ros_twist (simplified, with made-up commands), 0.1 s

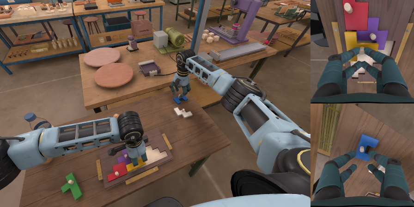R 597 -363 63, 0 0 -100, -87 -49 0, 26, tips 18 -21 131, 19 21 131, -19 22 131, -19 -22 131. L 345 -38 51, 0 0 -100, 100 4 0, 6, tips 19 10 130, 19 -12 130, -19 -6 128, -19 4 128. Base. Camera 127 -30 605, 61 -24 -75, -37 -93 0

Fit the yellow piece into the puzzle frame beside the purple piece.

right_twist: {linear: {x: 0.000, y: 0.000, z: 0.000}, angular: {x: 0.00, y: 0.00, z: 0.00}}
right_gripper: {position: 0.027}
right_thumb: {thumb_x: 0.000, thumb_y: 0.000, thumb_z: 0.000}
right_index: {index_x: 0.000, index_y: 0.000, index_z: 0.000}
right_middle: {middle_x: 0.000, middle_y: 0.000, middle_z: 0.000}
right_ring: {ring_x: 0.000, ring_y: 0.000, ring_z: 0.000}
left_twist: {linear: {x: -0.010, y: 0.002, z: -0.018}, angular: {x: 0.00, y: 0.00, z: 0.00}}
left_gripper: {position: 0.000}
left_thumb: {thumb_x: 0.000, thumb_y: 0.000, thumb_z: 0.000}
left_index: {index_x: 0.000, index_y: 0.000, index_z: 0.000}
left_middle: {middle_x: 0.000, middle_y: 0.000, middle_z: 0.000}
left_ring: {ring_x: 0.000, ring_y: 0.000, ring_z: 0.000}
cmd_vel: {linear: {x: 0.000, y: 0.000}, angular: {z: 0.00}}
